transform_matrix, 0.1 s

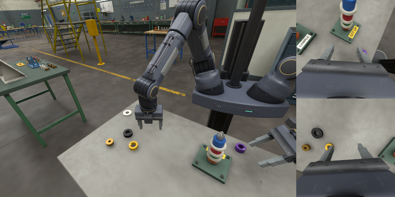R 471 -374 117, -15 -4 -99, -29 96 0, 79. L 453 43 98, 12 -66 -74, -98 -18 0, 74. Base. Camera 874 -189 561, -76 -35 -55, -38 92 -6
right matrix: -0.947 -0.285 -0.146 0.471 -0.283 0.958 -0.040 -0.374 0.151 0.003 -0.989 0.117; gripper: 0.079
left matrix: 0.131 -0.984 0.118 0.453 -0.733 -0.176 -0.657 0.043 0.667 -0.001 -0.745 0.098; gripper: 0.074
base: 0.000 0.000 0.000

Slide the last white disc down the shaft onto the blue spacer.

right matrix: -0.954 -0.277 -0.111 0.440 -0.275 0.961 -0.030 -0.431 0.115 0.002 -0.993 0.106
left matrix: 0.131 -0.984 0.118 0.453 -0.734 -0.176 -0.656 0.042 0.666 -0.001 -0.746 0.098
